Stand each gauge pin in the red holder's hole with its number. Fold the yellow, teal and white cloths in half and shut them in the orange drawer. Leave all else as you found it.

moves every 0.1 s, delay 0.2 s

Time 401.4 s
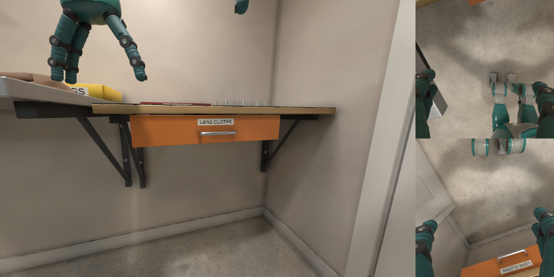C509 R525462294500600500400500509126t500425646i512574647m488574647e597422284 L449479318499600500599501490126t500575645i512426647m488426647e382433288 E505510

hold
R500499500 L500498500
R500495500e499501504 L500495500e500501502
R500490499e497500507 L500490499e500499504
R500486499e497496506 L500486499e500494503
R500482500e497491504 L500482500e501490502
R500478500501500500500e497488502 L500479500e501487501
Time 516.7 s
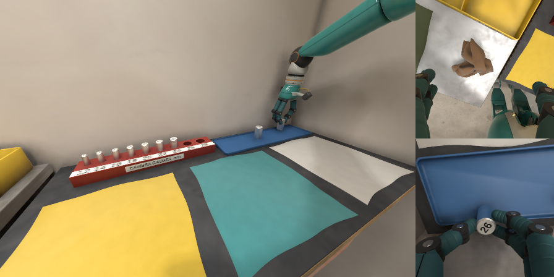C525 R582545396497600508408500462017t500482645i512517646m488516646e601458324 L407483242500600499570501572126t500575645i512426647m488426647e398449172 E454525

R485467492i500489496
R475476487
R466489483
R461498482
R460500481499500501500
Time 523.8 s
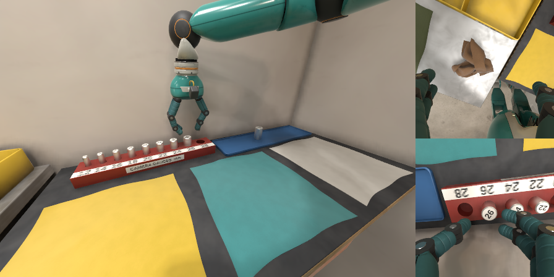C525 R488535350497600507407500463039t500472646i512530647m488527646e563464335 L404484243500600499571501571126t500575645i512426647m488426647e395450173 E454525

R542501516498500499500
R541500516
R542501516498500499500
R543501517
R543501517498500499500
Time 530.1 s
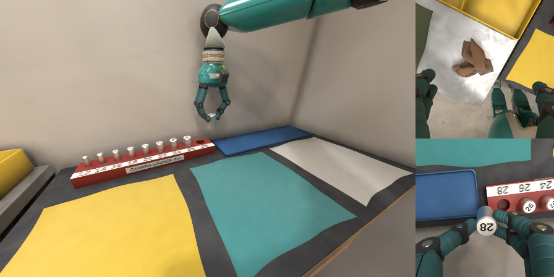C525 R503531357499600500407499463019t500482645i512519646m488517646e574461333 L404484243500600499571501571126t500575645i512426647m488426647e395450173 E454525

R495517498e494505502
R498510500500500501500e497504501
R499504500
R500501500
hold
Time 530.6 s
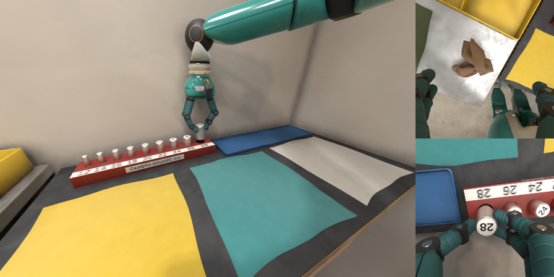C525 R496538354498600500407498463019t500482645i512519646m488517646e567464334 L404484243500600499571501571126t500575645i512426647m488426647e395450173 E454525

hold
R500499500
R500500500
R500502500499500500500
R500503501
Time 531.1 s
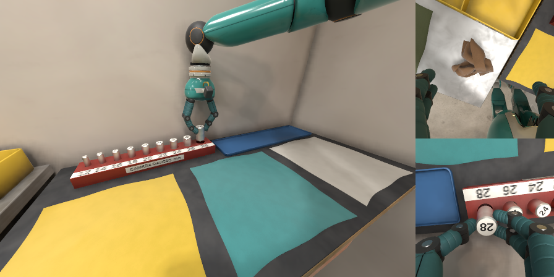C525 R495539354498600500407498463019t500482645i512519646m488517646e567464334 L404484243500600499571501571126t500575645i512426647m488426647e395450173 E454525

R500503501
R500503500
R500503500
R500503500
R500503500
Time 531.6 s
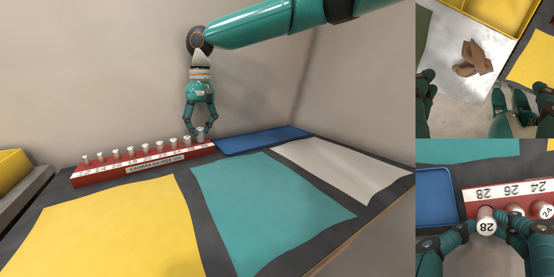C525 R496541354498600499407498463019t500482645i512519646m488517646e567465334 L404484243500600499571501571126t500575645i512426647m488426647e395450173 E454525

R500503500
R500503500
R500503500
R500503500t500512496i500488496
R500503500
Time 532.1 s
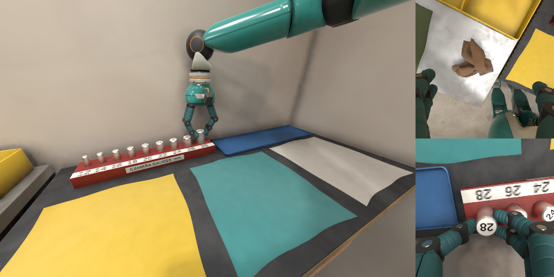C525 R495543355498600499407498463019t500482645i512519646m488517646e567466334 L404484243500600499571501571126t500575645i512426647m488426647e395450173 E454525

R500503499
hold
R500500500
hold
hold
Rt500510497i500492497m500493498
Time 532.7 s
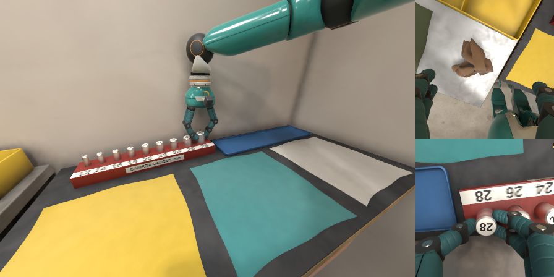C525 R496545355498600499407498463019t500482645i512518646m488517646e567467334 L404484243500600499571501571126t500575645i512426647m488426647e395450173 E454525

Rt500503499i500497499m500498499
Rt500499500i500501500m500501500
Rt500498500i500502500m500502500
Rt500497500i500503500m500503500
R500500500
Ri500501500
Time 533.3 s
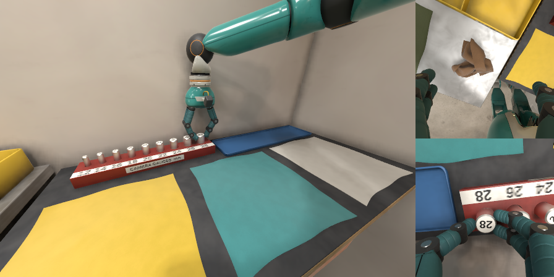C525 R495544355498600499407498463023t500479645i512520646m488518646e567467334 L404484243500600499571501571126t500575645i512426647m488426647e395450173 E454525

Rm500502500
hold
Ri500501500
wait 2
R500492500t500497500i500504500m500503500
R500483500i500505500
R500474500t500497500i500503500
R499469498
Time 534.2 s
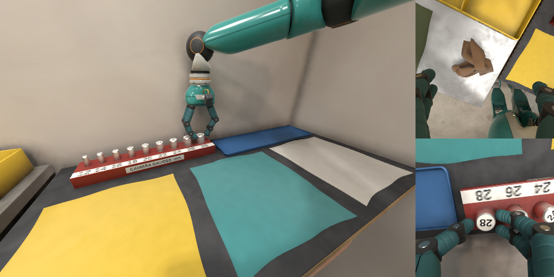C525 R495542355498600499407498463030t500476645i512523646m488523646e567467334 L404484243500600499571501571126t500575645i512426647m488426647e395450173 E454525

R494466491500499500500
R490470485500497500500
R491481485500493499500e494490499
R492492488500487499500e493494500
R491497488500485500500
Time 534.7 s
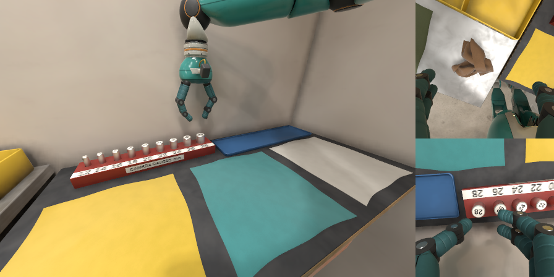C525 R493526350498600499408498460034t500474645i512525646m488524646e567461334 L404484243500600499571501571126t500575645i512426647m488426647e395450173 E454525

R490499485500484500500
R488497482500484500500
R487498480500485500500
R486498479500485500500
R486497479500484500500
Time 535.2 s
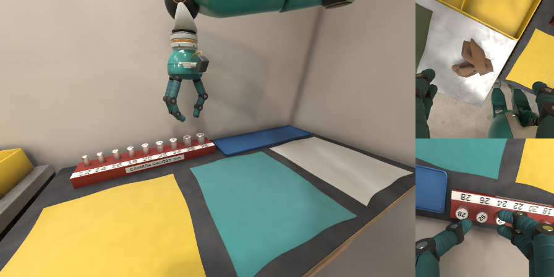C525 R487524342499600499423498436034t500474645i512525646m488524646e563459334 L404484243500600499571501571126t500575645i512426647m488426647e395450173 E454525

R486498479500484500500
R486498479500485500500
R486498479500485500500
R486498479500484500500e483497499
R486498479501484499500
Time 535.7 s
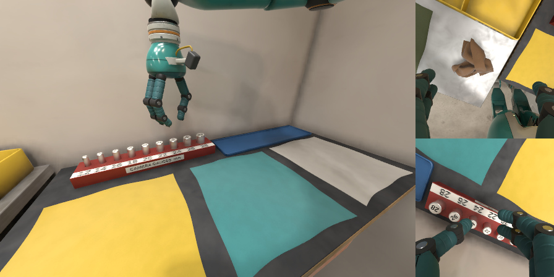C525 R479523330499600499446499416034t500474645i512525646m488524646e556460334 L404484243500600499571501571126t500575645i512426647m488426647e395450173 E454525

R486498479500485499500
R486497479500485500500
R486497479500485500500
R486498479500485500500
R486498480500485500500
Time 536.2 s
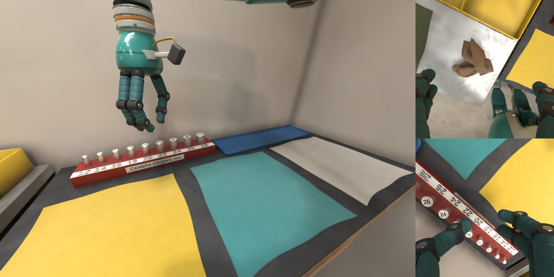C525 R472522318500600500473500404034t500474645i512525646m488524646e546459334 L405484243500600499571501571126t500575645i512426647m488426647e395450173 E454525

R488498482500487500500
R490498486500489500500
R494499491500492500500
R496500494500496500500
hold
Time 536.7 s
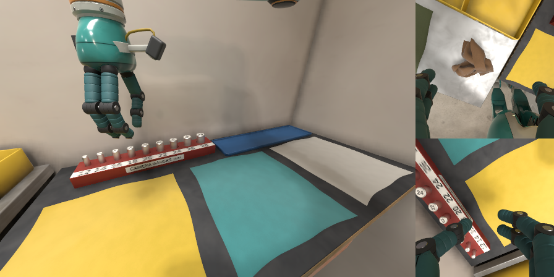C525 R465521309500600500498500400034t500474645i512525646m488524646e537460332 L404484243500600499571501571126t500575645i512426647m488426647e395450173 E454525

hold
hold
B498501499
B491502495
B482505489
B472507484
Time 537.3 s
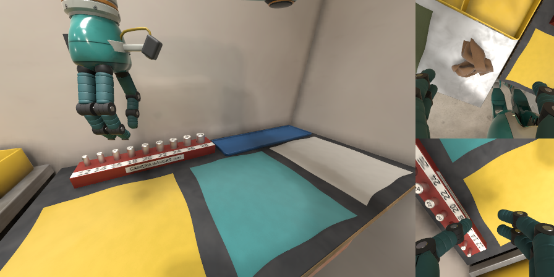C525 R464521308500600500500500400034t500474645i512525646m488524646e536460331 L405484243500600499571501570126t500575645i512426647m488426647e395450173 E454525

B463510479
B455512474
B449514470
B444515468
B440517465
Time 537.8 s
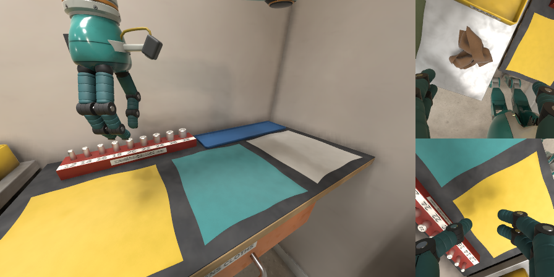C524 R468520304500600500499500400034t500474645i512525646m488524646e540459327 L408483240500600499572501570126t500575645i512426647m488426647e398449170 E454525

B437518463
R500499499 B436518463
B436518463
B438518464
R499500500500499500500 B441517465
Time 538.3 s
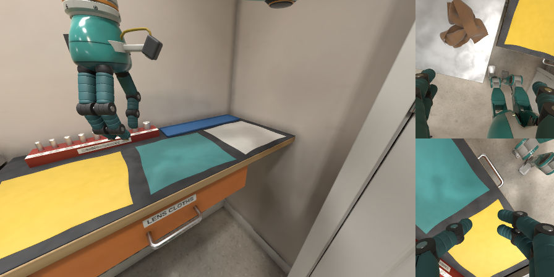C525 R466521304500600500499500400034t500474645i512525646m488524646e537461328 L406484240500600499571501570126t500575645i512426647m488426647e396451170 E454525

B445515468
R499501501500500500500 B450513471
B457512475
B465509480
B474507485
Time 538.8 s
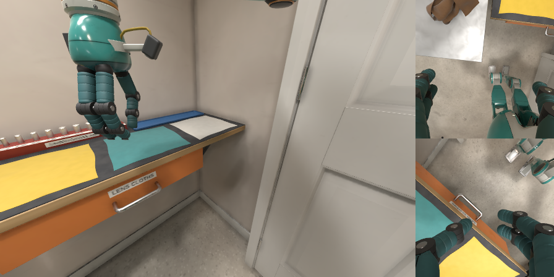C525 R464521306500600500501500400034t500474645i512525646m488524646e535461331 L405485241500600499570501571126t500575645i512426647m488426647e396451171 E454525

B483504490
B493502495
hold
hold
hold
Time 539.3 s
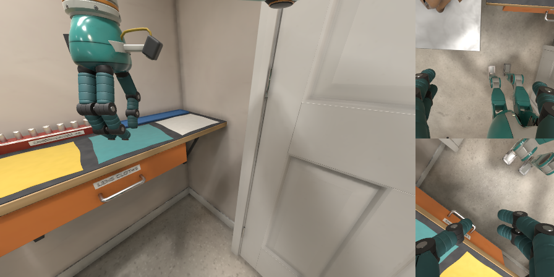C525 R463521306500600500502500400034t500474645i512525646m488524646e534461332 L404484240499600500570501572126t500575645i512426647m488426647e395451171 E454525

hold
hold
hold
hold
R500500500
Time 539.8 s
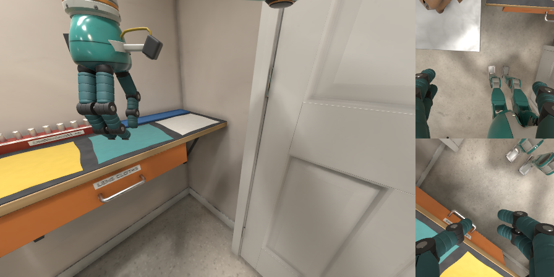C524 R465516309500600500501500400034t500474645i512525646m488524646e536455333 L406479243500600500570501571126t500575645i512426647m488426647e397445174 E454525

hold
R500500500 E501500
E515504
E542511
E573519
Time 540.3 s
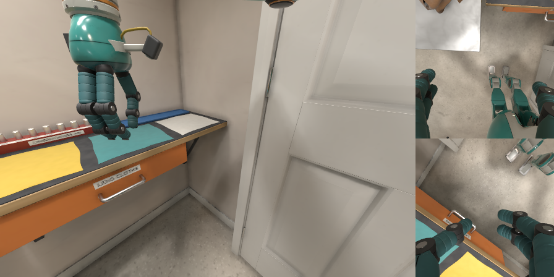C524 R465516309500600500501500400034t500474645i512525646m488524646e536455333 L406479243500600499570501571126t500575645i512426647m488426647e397445174 E454525

E592523
E590523
E567517
hold
hold
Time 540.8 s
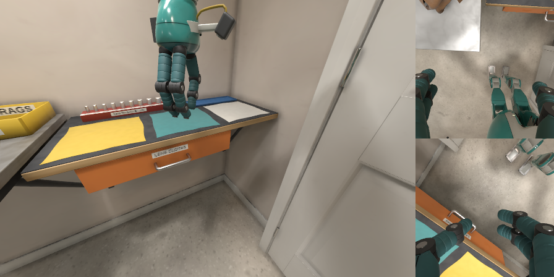C529 R488520317500600500472500404034t500474645i512525646m488524646e563460319 L412483272499600500588501547126t500575645i512426647m488426647e383450208 E475530

hold
hold
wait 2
Rt500501500
R500503500502498500500t500502499i500499500m500499500
R499507501504497500500t500506498i500496499m500496499
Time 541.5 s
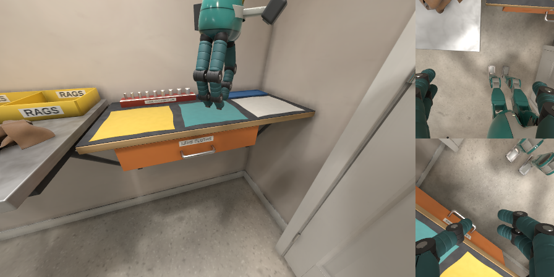C533 R507521316500600500456500410034t500474645i512525646m488524646e582460305 L425484284499600500595501531126t500575645i512426647m488426647e385450226 E482532

R498511502507495499500t500502500i500499500m500499500
R498514502509493499500t500499501
R498517502510492500500m500502501
R498518503511492499500
R497518503512492499500
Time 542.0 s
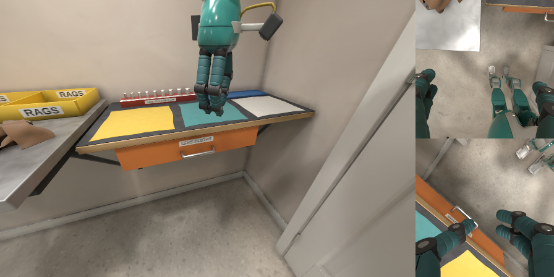C533 R507525317500600510462509408029t500477645i512524646m488523646e581462305 L425484284499600500595501531126t500575645i512426647m488426647e385450226 E482532

R497519503512491499500
R497519503511491499500
R497519503511491500500
R498519503512491500500
R498519503512491499500
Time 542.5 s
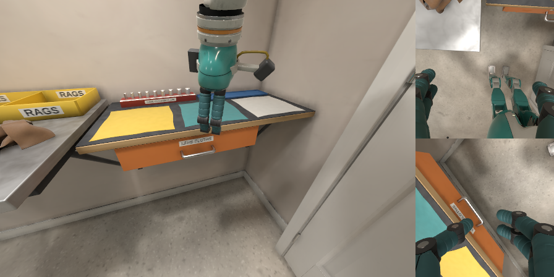C533 R505534319499596529476528407032t500475646i512524646m488524647e580466306 L425484284499600500595501531126t500575645i512426647m488426647e385450226 E482532

R497519503512492499500
R497519503512492500500
R498519503511491499500
R499518503511491499500
R498517502512491499500
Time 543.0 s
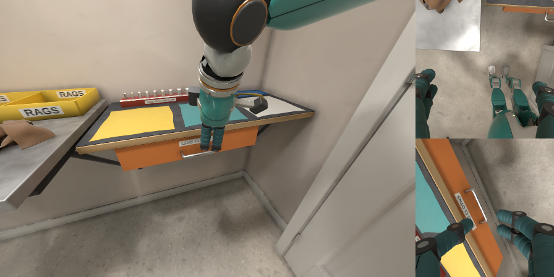C533 R503546321492586551493550414032t500475646i512524646m488524647e578473306 L425484284499600500595501531126t500575645i512426647m488426647e385450226 E482532

R498516502512491500500
R499514503512491500500
R499513503512491499500
R498513503512491499500
R498514504511492499500
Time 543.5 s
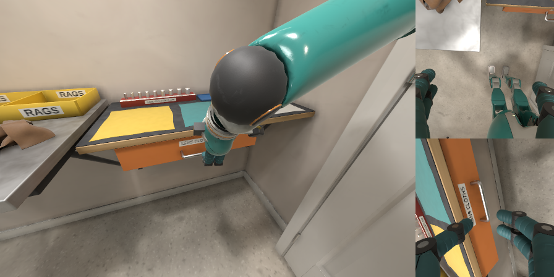C533 R502555323482573566508568427032t500475646i512524646m488524647e577481306 L425484284499600500595501531126t500575645i512426647m488426647e385450226 E482532

R497519508509495500500e494513498
R495525513506497500500e491516498
R493527518505498500500
R493527520505499500500
R494521520505499501500
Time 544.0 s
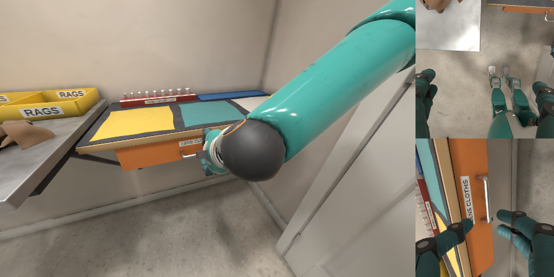C533 R500564327475560576516580442032t500475646i512524646m488524647e575489305 L425484284499600500595501531126t500575645i512426647m488426647e385450226 E482532

R495517517504499500500
R496512512503499500500
R498507507
R499503503
hold
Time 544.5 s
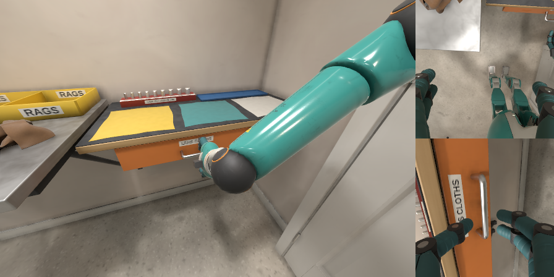C533 R497575337473553580517585449032t500475646i512524646m488524647e570497303 L425484284499600500595501531126t500575645i512426647m488426647e385450226 E482532

hold
R500501502t500502500i500497500m500497500
R499503505t500504499i500498500m500497499
R498504507t500502500i500498500m500497500
R497505508t500505499i500498500m500497499
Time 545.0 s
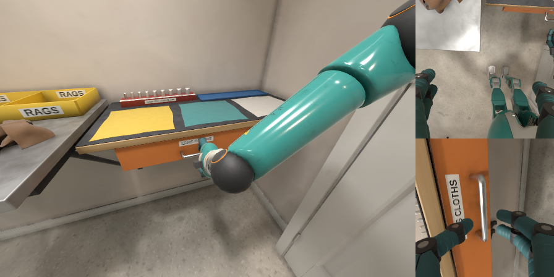C533 R496576338473553580517585450030t500476646i512523646m488523647e570498302 L425484284499600500595501531126t500575645i512426647m488426647e385450226 E482532

R497506509t500509497i500494498m500493498
R497507510t500499500i500499500m500500501
R497507511m500501501
R497507511m500503501
R498505509
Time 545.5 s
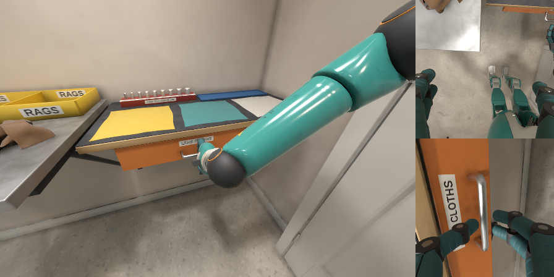C533 R495579343473553580517585449020t500482644i512519645m488519646e568499302 L425484284499600500595501531126t500575645i512426647m488426647e385450226 E482532

R498504507
R498503505501500500500
R498502503
R500501502
hold
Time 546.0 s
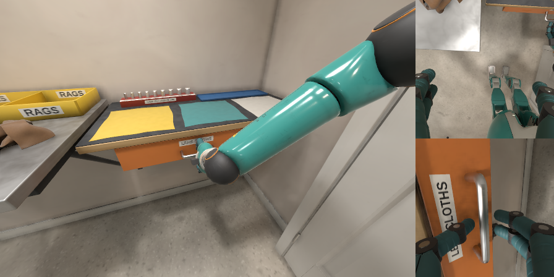C533 R493582347473553581517585450026t500478645i512520646m488521646e566501301 L425484284499600500595501531126t500575645i512426647m488426647e385450226 E482532

hold
R500500500
Rt500503500i500497500m500496500
Rt500504500i500496500m500495500
Rt500504500
Rt500504500i500496500m500495500
Rt500504500i500496500m500495500
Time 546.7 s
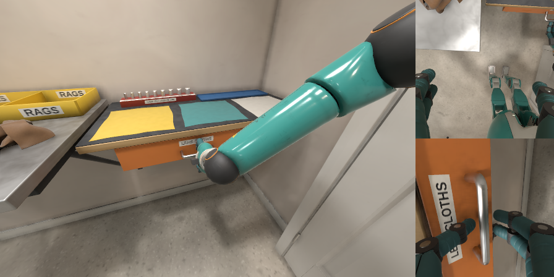C533 R493582348473553581517585450022t500480645i512519646m488518647e566501301 L425484284499600500595501531126t500575645i512426647m488426647e385450226 E482532

Rt500504500m500495500
Rt500504500i500496500m500495500
Rt500504500i500496500m500495500
Rt500504500m500495500
Rt500504500i500496500m500495500
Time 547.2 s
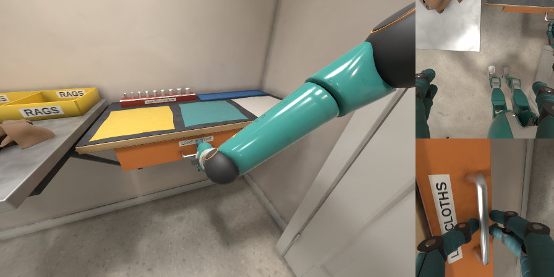C533 R493582348473553581517585450010t500486645i512514646m488512647e565501301 L425484284499600500595501531126t500575645i512426647m488426647e385450226 E482532

Rt500504500i500496500m500495500
Rt500499500i500496500
Ri500496500
Ri500496501m500499500
Rt500511496i500495498m500493497
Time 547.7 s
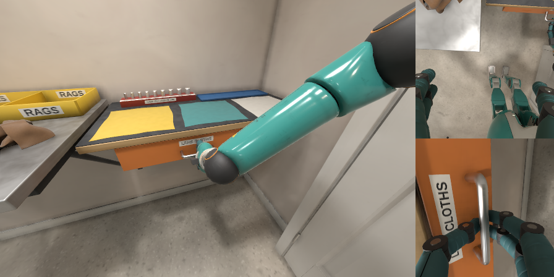C533 R493582348473553581517585450001t500489646i512508646m488505647e565501301 L425484284499600500595501531126t500575645i512426647m488426647e385450226 E482532

Rt500520491i500489494m500486493
Rt500526486i500484490m500481489
Rt500522488
Ri500485492m500482490
hold
Rm500484491
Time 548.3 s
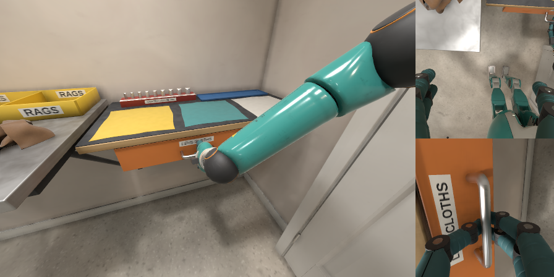C533 R493582348473552581517585450000t500496643i512503644m488501645e565501301 L425484284499600500595501531126t500575645i512426647m488426647e385450226 E482532

hold
R501500495
R502500493
R502499492i500487493
R502499492t500518489
R502500493
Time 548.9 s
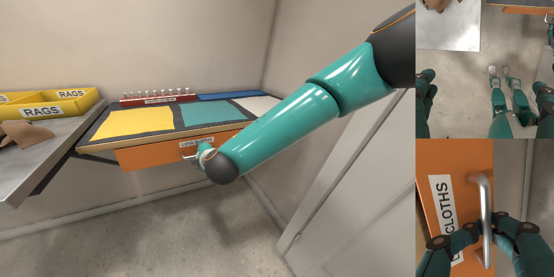C533 R494582347473552581517585450000t500496643i512502644m488501645e566502301 L425484284499600500595501531126t500575645i512426647m488426647e385450226 E482532

R502500493
R502500493
R502500493
R502500493
R502500493
